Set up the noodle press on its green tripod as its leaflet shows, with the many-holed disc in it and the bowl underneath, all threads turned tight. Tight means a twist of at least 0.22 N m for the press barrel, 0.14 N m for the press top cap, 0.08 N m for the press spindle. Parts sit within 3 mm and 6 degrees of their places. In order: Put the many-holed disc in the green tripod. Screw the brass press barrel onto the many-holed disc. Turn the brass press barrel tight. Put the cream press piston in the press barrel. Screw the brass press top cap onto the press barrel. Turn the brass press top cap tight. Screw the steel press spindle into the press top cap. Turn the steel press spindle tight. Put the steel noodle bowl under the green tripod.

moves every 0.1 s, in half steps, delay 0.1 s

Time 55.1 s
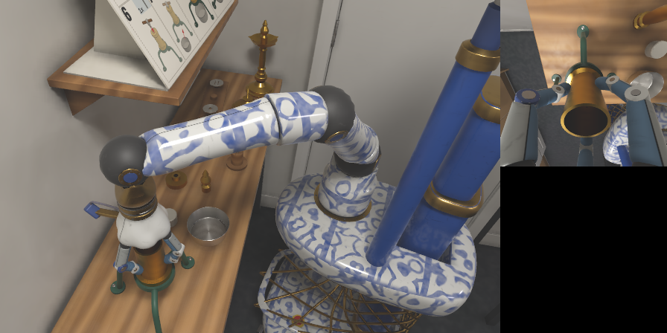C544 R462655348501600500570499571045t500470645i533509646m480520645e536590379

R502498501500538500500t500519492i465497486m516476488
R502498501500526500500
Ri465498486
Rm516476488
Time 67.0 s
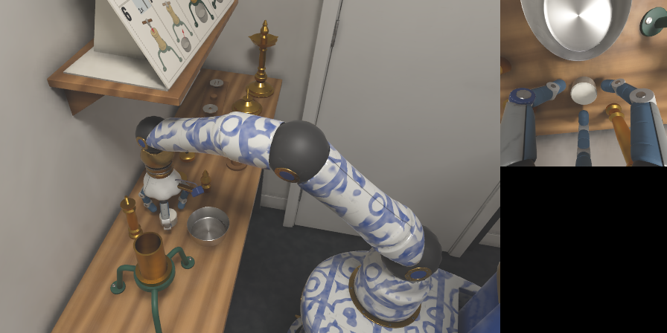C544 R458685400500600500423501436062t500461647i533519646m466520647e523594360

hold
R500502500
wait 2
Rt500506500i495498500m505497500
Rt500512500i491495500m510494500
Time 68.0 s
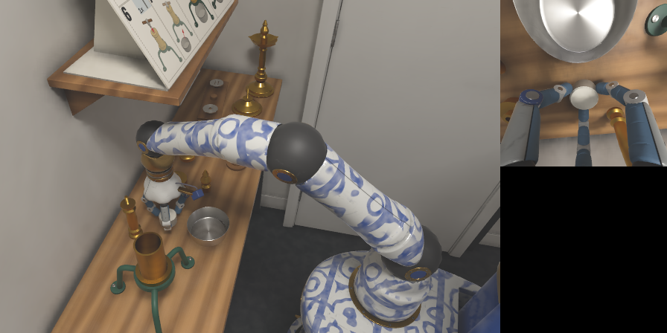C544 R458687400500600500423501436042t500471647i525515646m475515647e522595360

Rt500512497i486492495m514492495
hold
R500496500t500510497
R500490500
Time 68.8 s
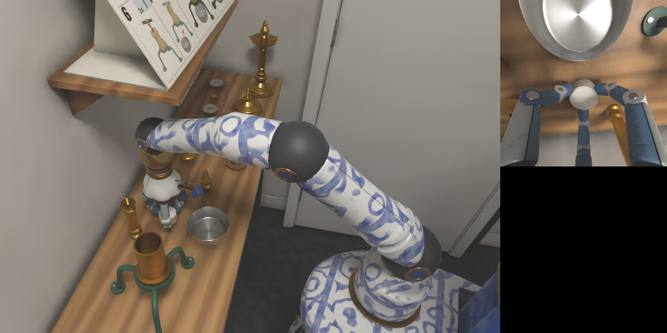C544 R458684400500600500423500436038t500473646i524514646m477514646e523594360

hold
hold
R504480495501498504500
R513458488501496509500
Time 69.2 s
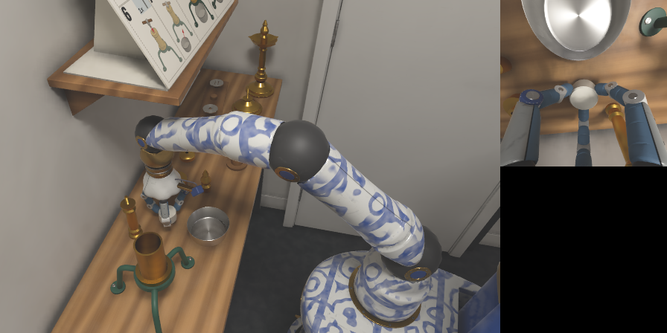C544 R458684399500600500424500436038t500473646i524514646m477514646e523594360

R532442471501494515500
R547436458501494520500
R562442446505494515500
R570450440505496508500
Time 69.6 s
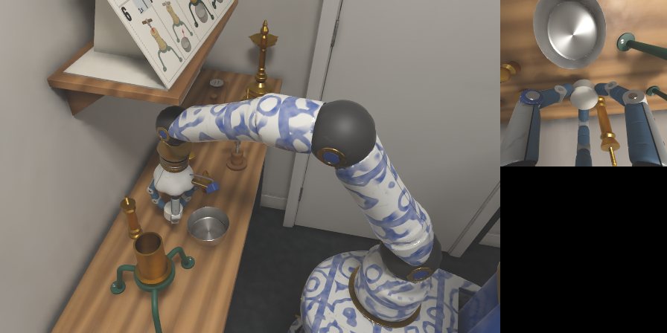C544 R467670391487599502427492432038t500473646i524514646m477514646e543578354

R562448435505498504500
R548436432504498499500
R523424436504498495500
R502416441504498495500
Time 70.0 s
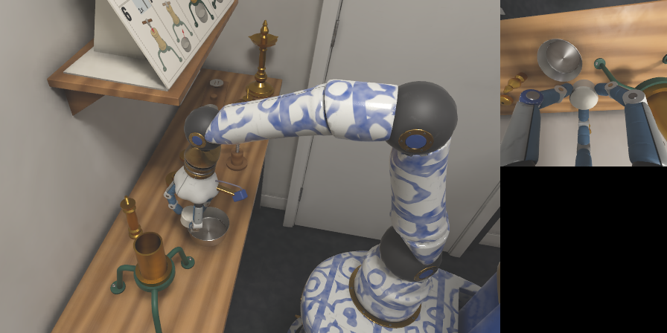C544 R477659378485599505429493430038t500473646i524514646m477514646e559571352

R486412446501496496500
R475410446499496496500
R468414448500496494500
R461418448500496494500e454516473
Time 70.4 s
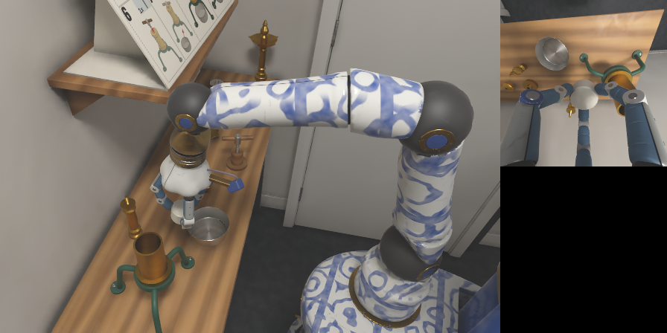C544 R474639366487599506431495428038t500473646i524514646m477514646e563570350

R454428445497494490500
R450444444495494490500
R452476451494492487500
R458506457492492487500
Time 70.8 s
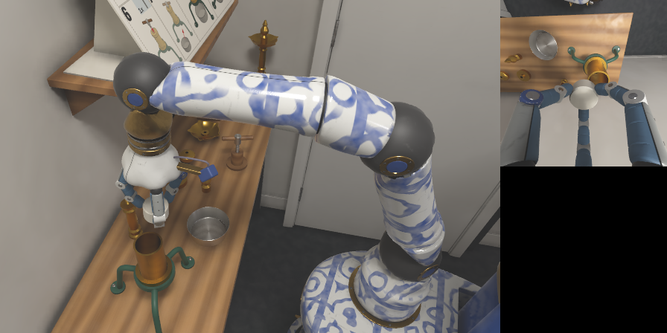C544 R465625354494600504434499425038t500473646i524514646m477514646e551575345

R470526472493494489500
R485530484
R494518494
R498506499
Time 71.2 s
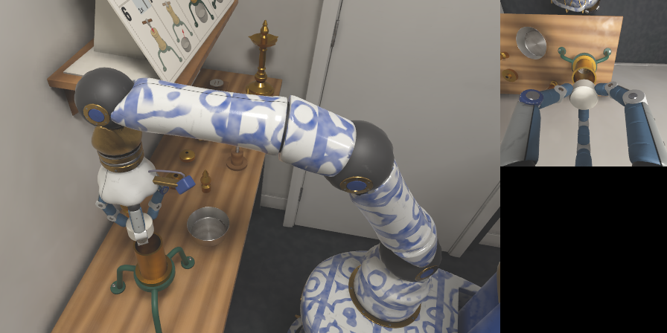C544 R459630349500600500436500423038t500473646i524514646m477514646e539581343

hold
hold
hold
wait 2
R507510498499500497500
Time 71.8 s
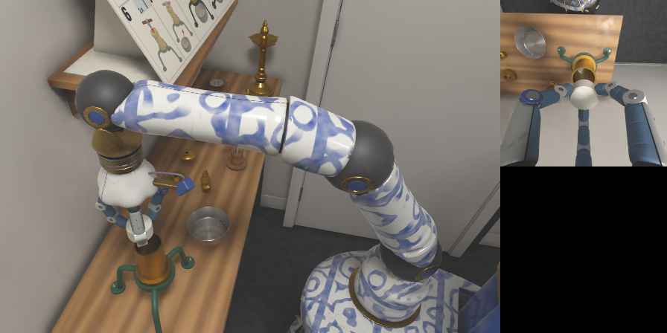C544 R459630349500600500436500423038t500473646i524514646m477514646e539581343

R511520498499500496500
R509524499499500496500
R504526499
R502522501501500498500
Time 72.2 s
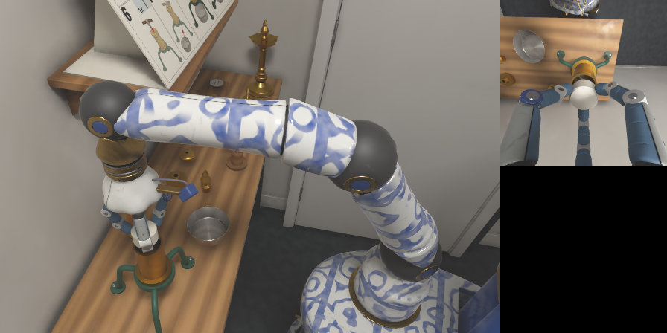C544 R461635349502600500436501423038t500473646i524514646m477514646e540581343

R503516499
R500514500
R500512500
R500512500
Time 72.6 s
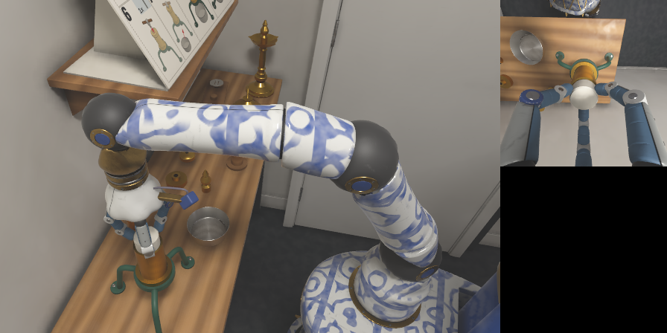C544 R461638348503600500436502423038t500473646i524514646m477514646e540581342

R500510500
hold
Rt500510496m512494495
R500500500
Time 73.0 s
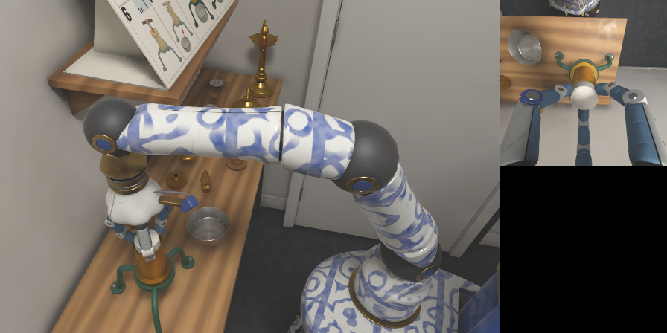C544 R461640348503600500436502423038t500473646i524514646m477514646e540581342

hold
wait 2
Rt500505498i493496498m506497498
Rt500499500i499500500m500499500
Ri501500500m499500500
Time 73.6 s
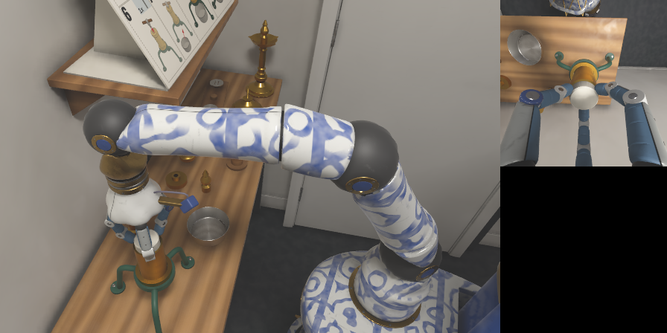C544 R461640348503600500436502423039t500473646i524514646m477514646e540581342

Rt500499500i501501500m499501500
Rt500498500i502501500m499501500
Rt500497500i502501500m498502500
Rt500497500i503502500m497502500
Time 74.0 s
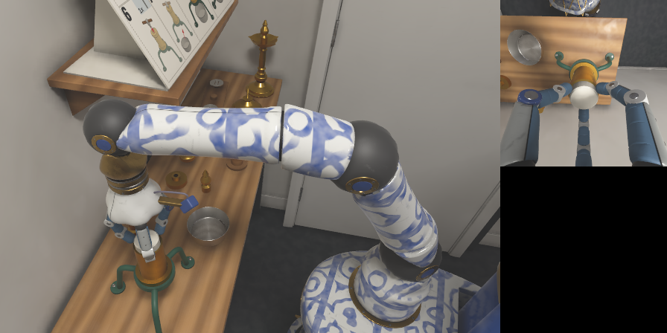C544 R461640348503600500436502423043t500471646i526515646m475515646e540581342

Rt500497500i502501500
Ri502501500m497501500
Rt500498500
hold
hold
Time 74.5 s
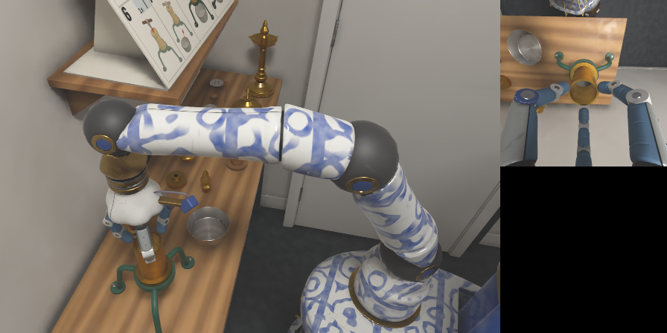C544 R461640348503600500436502423051t500466646i529517646m471517646e540581342

hold
R505482508501500503500t500494500i506503500m495503500
R513466517502500507500t500489500i510506500m490506500
R526468533504498512500t500488500i511506500m489506500
R537482550507498515500
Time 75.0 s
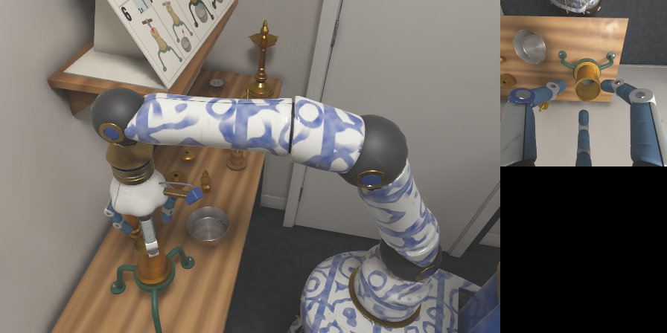C544 R464635352498600502437500423069t500457646i537521647m463521646e546577344

R547510564508500513500
R551538571509500512500
R546556572507498509500
R542564573506498506500
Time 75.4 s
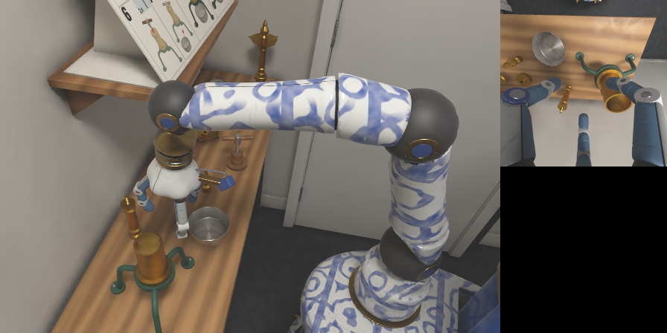C544 R473641365489599507437498422077t500453646i540523646m460523646e558571348

R531568573505500504500
R520570575505502504500
R502568577505500504500e470510500
R483564581
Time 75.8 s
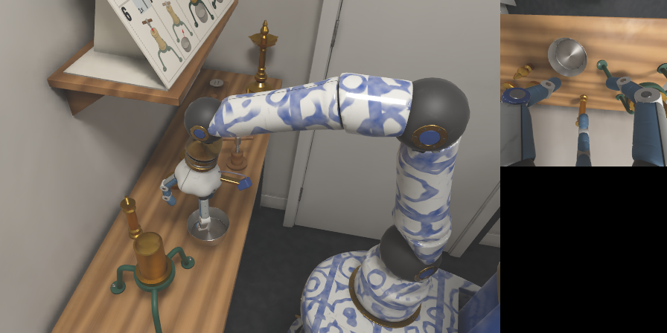C544 R479656382485598510437498422077t500453646i540523646m459523646e562570352

R464556583504500501500
R450548584
R443540581501500498500
R441536581499500497500
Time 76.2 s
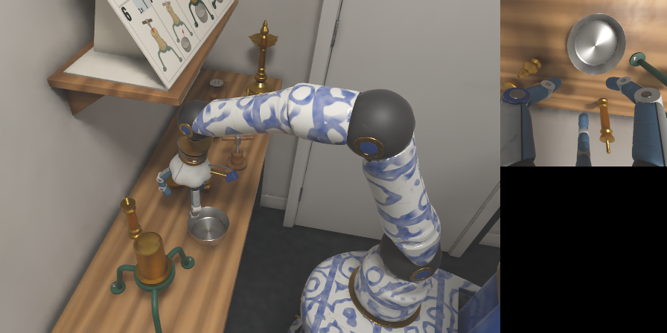C544 R469669402486598511437500422077t500453646i540523646m459523646e543578356

R445534587496500494500
R454532592495498492500
R467534592491498490500
R480532584490500488500
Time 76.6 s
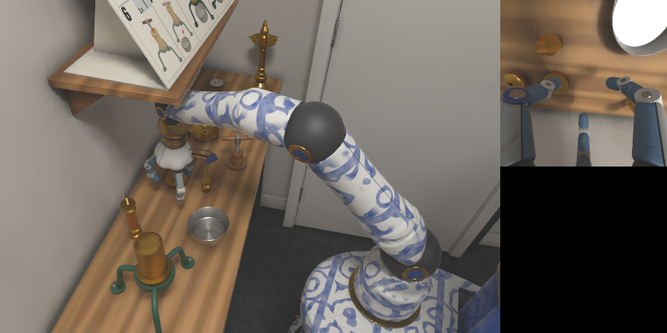C544 R460675419491599507438500422077t500453646i540523646m459523646e529589365

R489528566493500491500
R494522540496500494500
R500510519
R500502506
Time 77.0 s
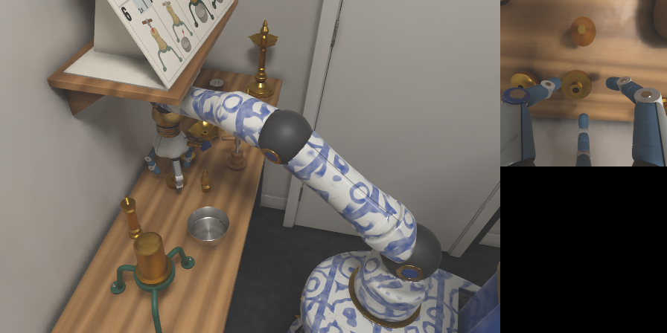C544 R458681431498600502438500422077t500453646i540523646m459523646e521603379

hold
hold
R500500500
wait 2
R499508508498500499500
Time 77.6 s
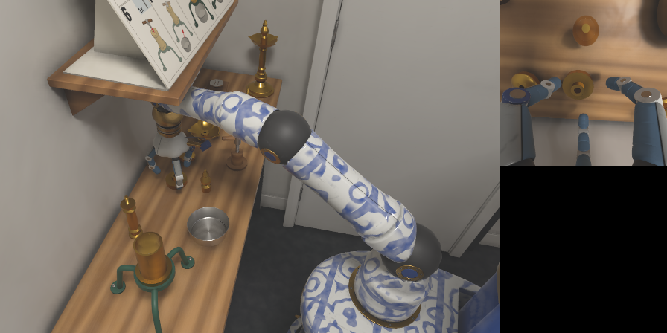C544 R458681432498600502438500422077t500453646i540523646m459523646e520603379

R498520516497500497500
R499530515497500497500
R499534508
R499530504
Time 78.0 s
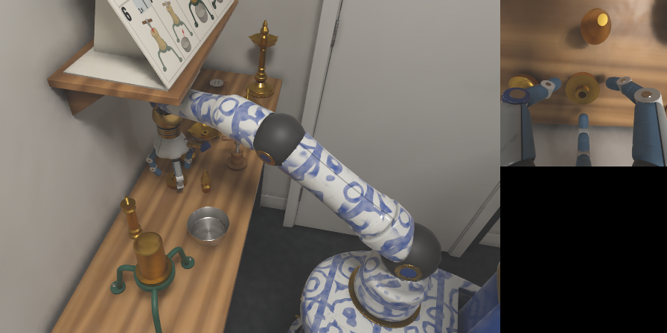C544 R458686434500600500438500422077t500453646i540523646m459523646e519607382

R499522502500500500500
R500512500
hold
hold
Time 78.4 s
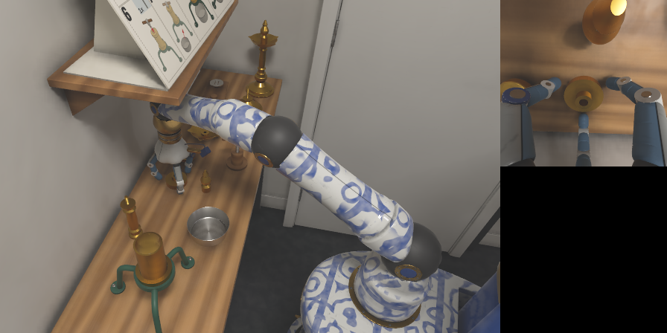C544 R457690435500600500438500422077t500453646i540523646m459523646e518610383

Rt500506500i495497500m505497500
Rt500511500i490495500m510495500
Rt500512500i490494500m510494500
Rt500502500i497498500m503498500
Rt500508498i489494497m511494497
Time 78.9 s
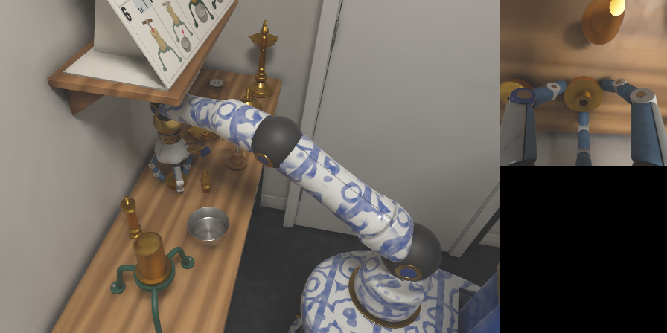C544 R457690435500600500438500422059t500463647i533519646m468519646e518610383

Rt500515495i480489493m519489493
Rt500521493i473485489m525485489
hold
R500496500i476486490
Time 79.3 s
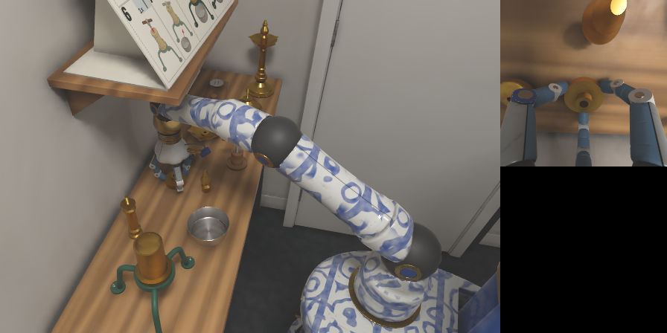C544 R457690435500600500438500422053t500466646i531518645m470517646e518610383

R500490500
R500484500m524487489
R500484500
R500488500
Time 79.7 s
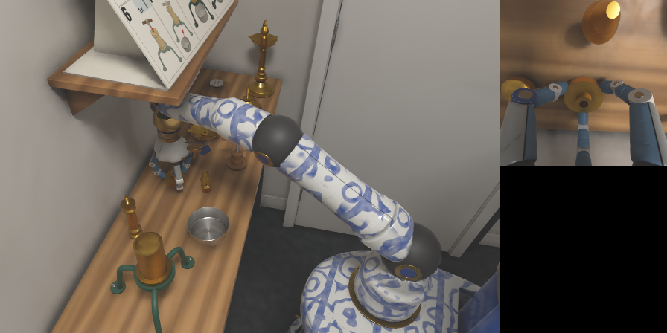C544 R457688435500600500438500422053t500465646i531517645m470516645e518609383

R500492500
hold
hold
hold
R503480492501492503500
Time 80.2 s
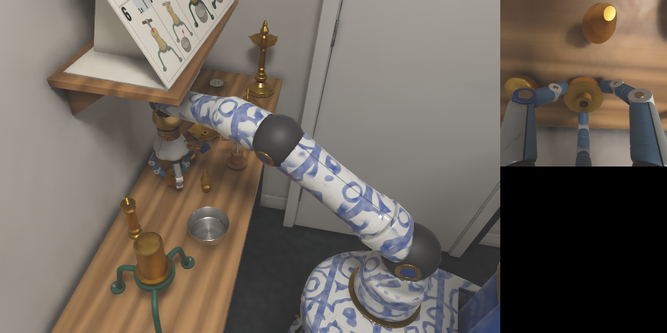C544 R457687435500600500438500422053t500465646i531517645m470516645e519609383

R504460482501484504500e513466477
R512454466502474507500
R518458456504468508500
R530462447504464506500
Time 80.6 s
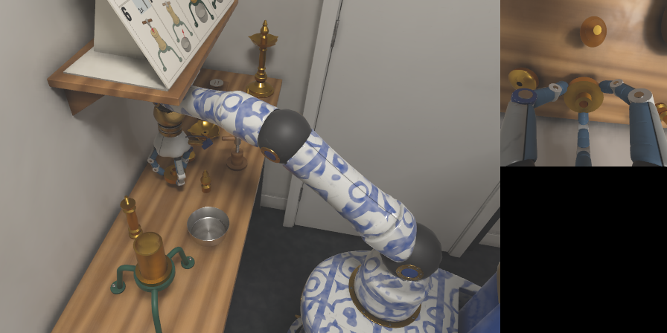C544 R458680431496600501447499415053t500465646i531517645m470517645e522601379

R536468441505464504500
R539474438503464503500
R541474438504464501500
R544476437504462501500
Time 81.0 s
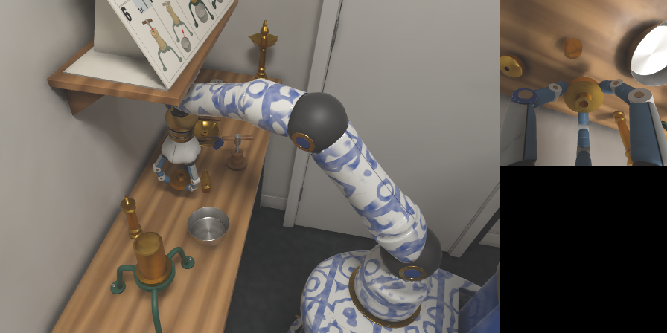C544 R466674418491600503472500404053t500465646i531517645m470517645e533587370

R543476435504462499500
R539474438503464499500
R536474436503464499500i475488490m524488490
R533472438505464498500
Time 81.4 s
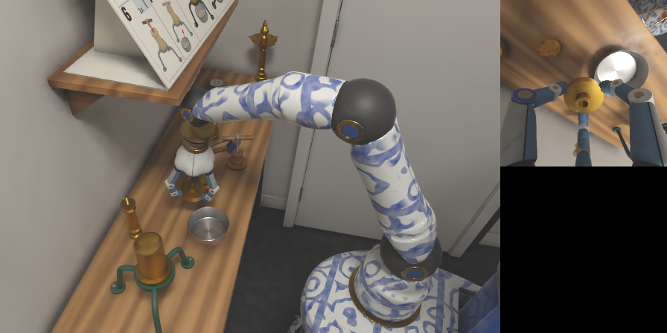C544 R475669404489599503501503400053t500465646i531517645m470517645e546576363

R529468438505464498500
R522464438503464497500
R517462440503464497500
R511458440503462497500
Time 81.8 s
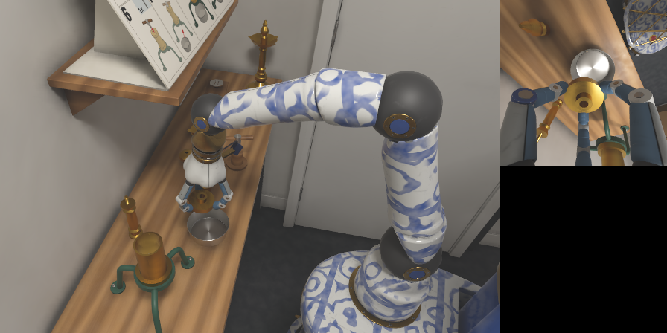C544 R482661389489599504531507405053t500466646i530518645m470517645e561570358

R505452440503462497500
R497450444503464497500
R491448443501464496500
R486444446501464496500
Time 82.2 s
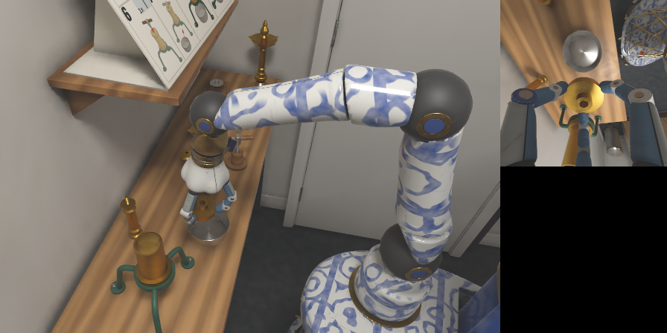C544 R482651376490599504557509418053t500466646i530518645m470517645e566569356

R479442446503464497500
R475442446503464497500
R470440447502464494500
R467444450502464494500
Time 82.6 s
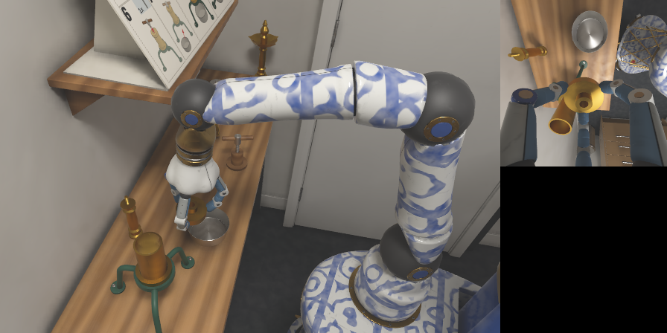C544 R478638364492600504578509438053t500466646i530518645m470517645e563569354

R465450451499464496500
R463460450499464496500
R459474453500464494500e445524482
R458496457499466491500
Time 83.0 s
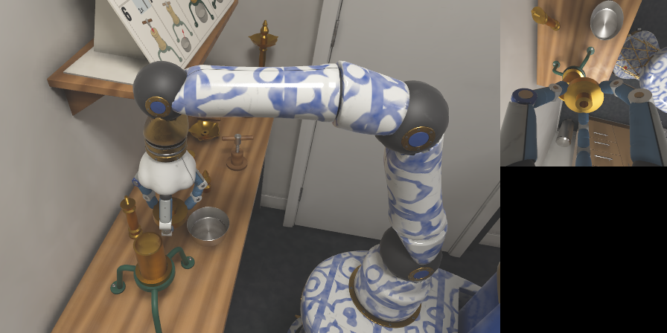C544 R471628354494600503591506459053t500466646i530518645m470517645e555572352

R459516462496470492500
R470528476496478494500
R485530488497488497500
R495518496
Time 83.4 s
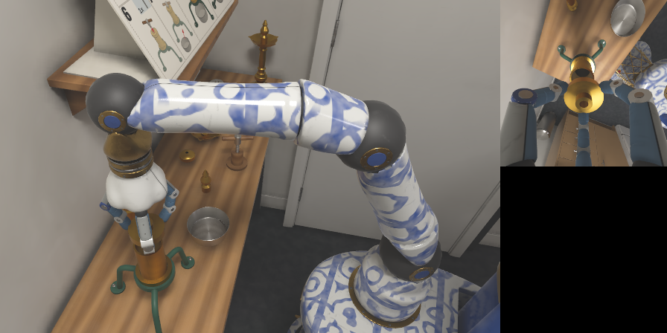C544 R462632346500600500598500481053t500466646i530518645m470517645e542578350

R498506499
hold
hold
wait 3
R499508508500498500500
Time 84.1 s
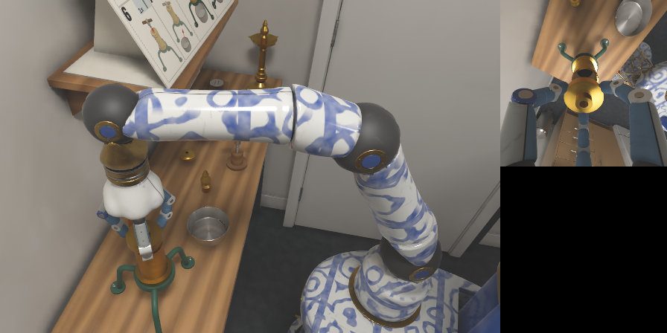C544 R462633346500600500598500482053t500466646i530518645m470517645e542578350

R499520515498496499500
R499526515498496499500
R501526509501496498500
R501520504
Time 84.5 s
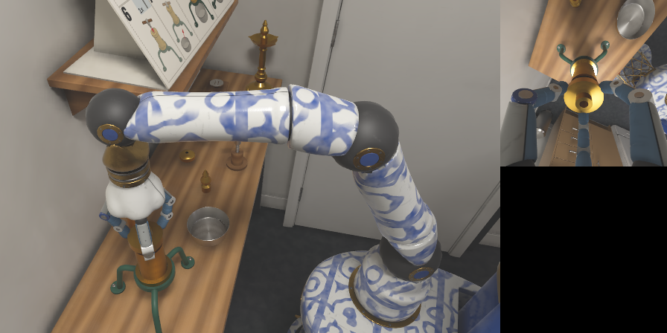C544 R461637348501600499599499484053t500466646i530518645m470517645e542578351

R499516502500500500500
R500512500
R500510500
hold
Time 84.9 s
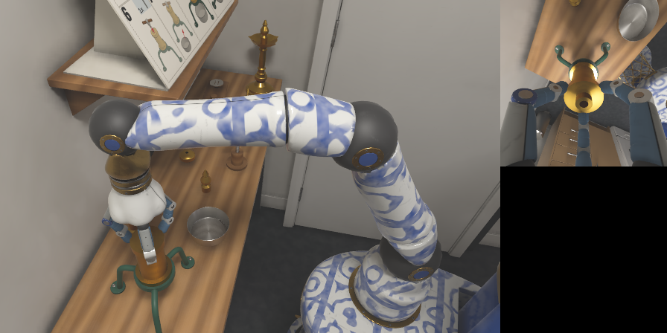C544 R461642348501600499599499485053t500466646i530518645m470517645e542579351

R500502500
hold
hold
R502502501500516500500
R503502499502536501500
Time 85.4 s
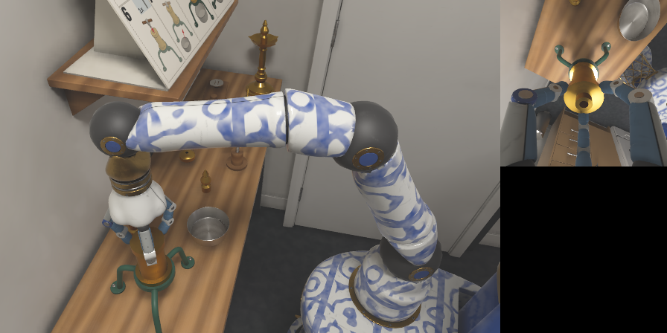C544 R461642348501600499599499483053t500466646i530517645m470517645e542579351

R503504499502568501500
R503504499500596500500
R503502499500606500500
R503502499500608500500e499502480
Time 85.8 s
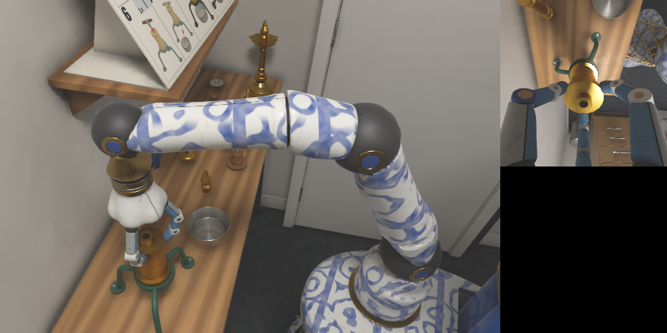C544 R461642348500600499567499426053t500465646i530517645m470517645e543578349

R503502499500610500500
R503502499501610498500
R503502499501608498500
R503502499503610499500
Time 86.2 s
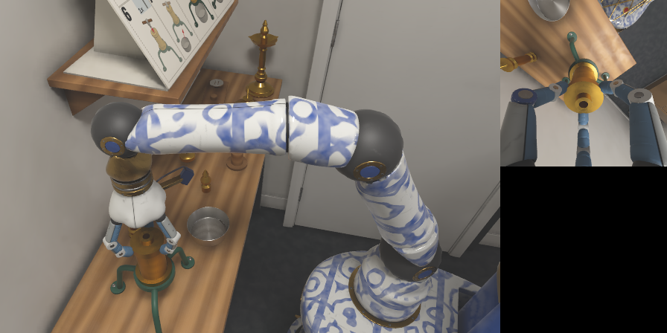C544 R461642348501600499492499400053t500466646i530517645m470517645e542579345

R503502499500610500500
R503502499500610500500
R503502497501610498500e497504478
R501502496501610498500
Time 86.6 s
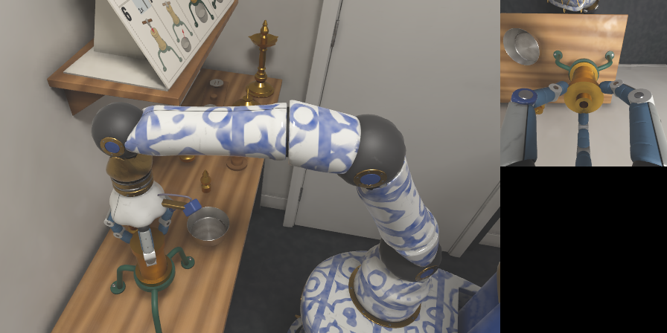C544 R461642349500600500421500439053t500466646i530518645m470517645e542579342

R501502496500608500500
R503502499500610500500
R503502499500608500500
R501502496500608500500e495508477
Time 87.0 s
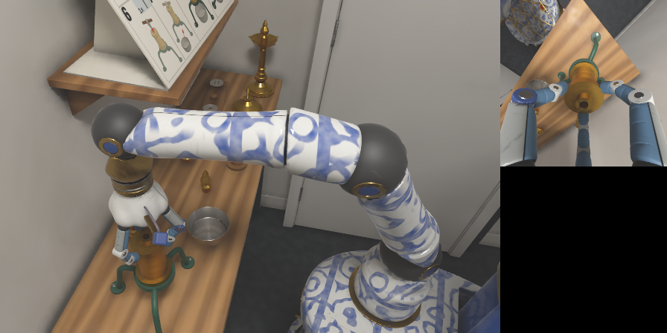C544 R461642349500600500400500506053t500466646i530518645m470517645e542580340

R501502496500608500500
R501502498500608500500
R501502498498608499500
R501502498498608499500
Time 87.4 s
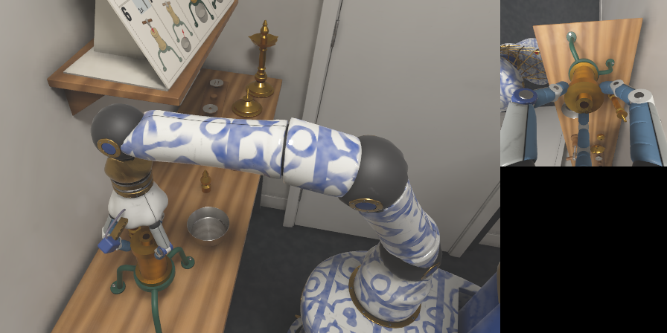C544 R462642348500600500436500577053t500466645i530518645m470517645e542581335

R501502498500608500500e494512475
R503502499500610500500
R503502499500610500500
R503502499500608500500
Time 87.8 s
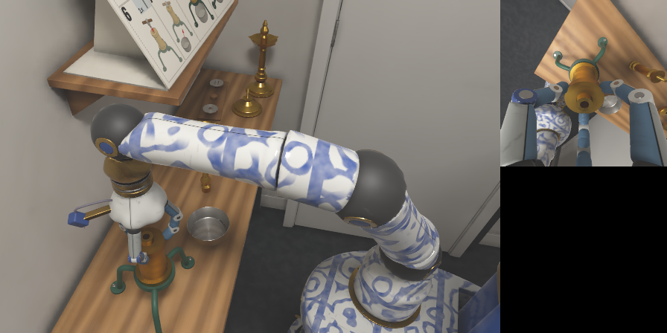C544 R461642348500600499513500599053t500466645i531518646m471518645e540584331

R503500499500606500500
R503502499500610500500e491518471
R503502499500610500500
R503502499500608500500
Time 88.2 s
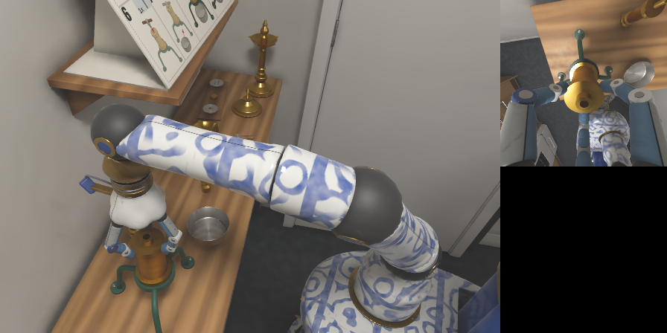C544 R461642348500600500581500558053t500466646i531517646m471518645e539586326

R503502499500608500500i473489489
R503502499500604500500
R503502499500580500500
R503502497501550498500
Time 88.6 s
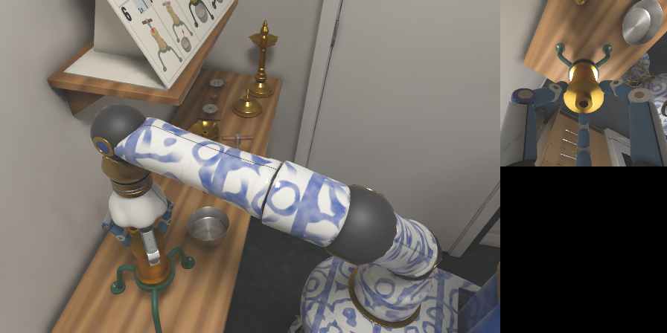C544 R461642349500600499599500485053t500465646i531517645m471517645e537590322

R503502497501524498500e494510487
hold
hold
R503502499500500500500
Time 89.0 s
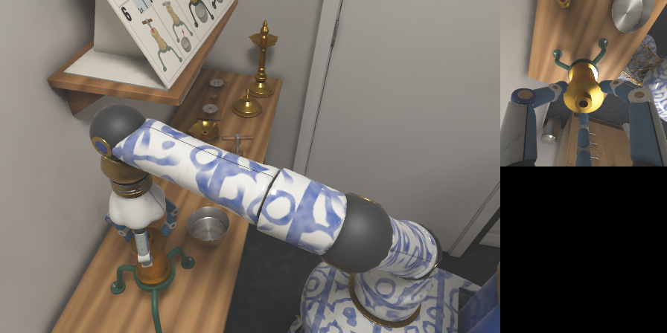C544 R461642349500600499595499469053t500465646i531517645m471516645e536592320

Rt500515495i480492493m518491494
Rt500505499i493497499m506497499
Rt500499500i501500500m499500500
Rt500499500i501501500m499501500
Rt500499500i501501500m499501500
Rt500499500i501502500m498502500
Rt500496500i503503500m495503500
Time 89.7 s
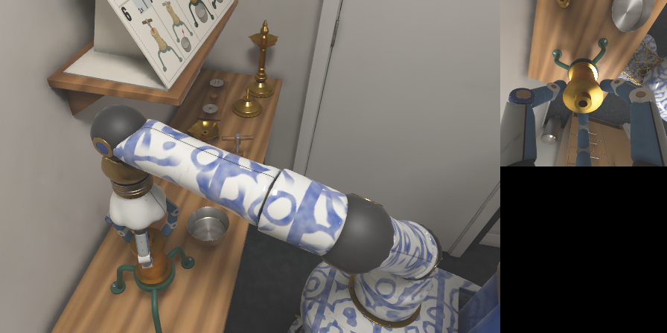C544 R462642348501600499595499469058t500462646i533518646m469517645e536592319

Rt500495500i504504500m495503501
Ri503503501m496503501
Rm497502501
R500500500500498500500
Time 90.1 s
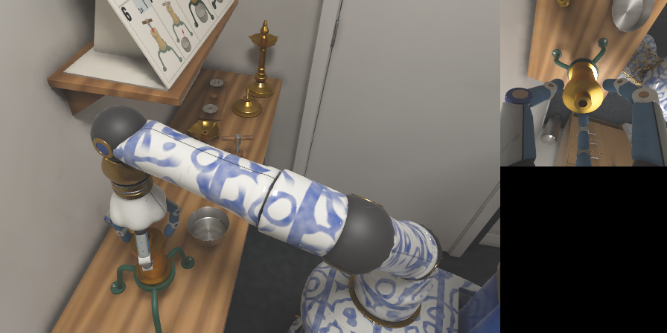C544 R462642348501600500595499469068t500457646i537521646m464520646e536592319

R500500500500484500500
R500500500500464500500
R502498501500434500500
R502498501498406499500
